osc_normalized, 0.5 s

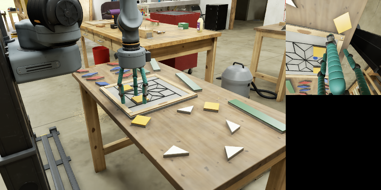R 338 -70 65, 0 0 -100, -58 -82 0, 80. Base. Camera -17 -776 451, 44 79 -43, 86 -50 -4

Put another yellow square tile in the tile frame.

[-0.135, -0.473, -0.097, 0.005, 0.004, -0.429, -0.26, 0.000, 0.000, 0.000]
